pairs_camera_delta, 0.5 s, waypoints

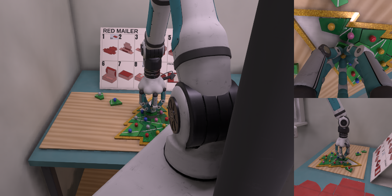R 18 40 998, 0 84 54, -37 50 -78, 10, tips 0 -13 147, 13 -4 147, 7 11 147, -8 10 146, -12 -4 147. Base. Camera 1412, 0 -84 -55

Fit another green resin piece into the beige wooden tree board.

position x=+0 y=+5 z=+2 rotation rx=+0.1 ry=+0.3 rz=+0.3 grip=-10 thumb thumb_x=+0 thumb_y=+4 thumb_z=-2 index index_x=-6 index_y=+2 index_z=-3 middle middle_x=-3 middle_y=-4 middle_z=-3 ring ring_x=+3 ring_y=-5 ring_z=-3 little little_x=+6 little_y=+1 little_z=-3 | base forward=+0 left=+0 turn_left=+0.0
